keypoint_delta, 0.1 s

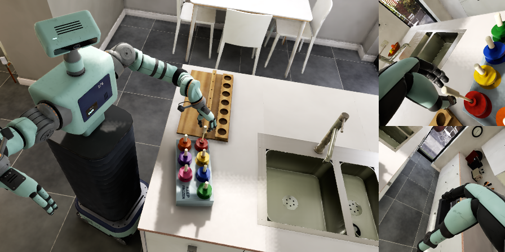R -318 657 289, 0 100 0, 89 0 -46, 81, tips 13 -10 103, 18 89 104, 3 90 105. L 142 955 777, 0 100 -2, -89 1 45, 27, tips 13 -19 104, 20 -58 105, 5 -59 106. Base. Camera 1160, 6 77 63, 100 -8 0

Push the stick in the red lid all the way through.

R500500500 L502483499495500502503500498t500500500i500499500m500499500 B500500500
